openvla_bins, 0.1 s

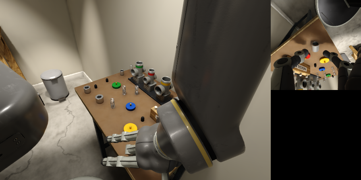R 40 193 406, -13 52 84, -99 -12 -8, 46, tips 0 -36 176, 30 124 157, 0 33 178, -30 123 159. Camera 458, 3 -79 -61

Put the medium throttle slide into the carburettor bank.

128 128 126 142 129 128 76 128 128 128 128 128 128 128 128 128 128 128 128
